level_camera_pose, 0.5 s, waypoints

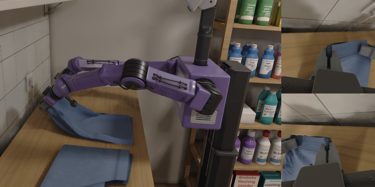R -415 510 1300, -51 66 -55, -44 35 83, 8. L -405 512 1175, -59 66 46, 30 -35 89, 10. Base. Camera 1492, 3 34 94, 100 -8 0
R396628575449566445456535583008 L399628544441566546530465589010 B500500500

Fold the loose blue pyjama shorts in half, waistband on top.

R407615576455552427437540567005 L409616545445552565552461576008
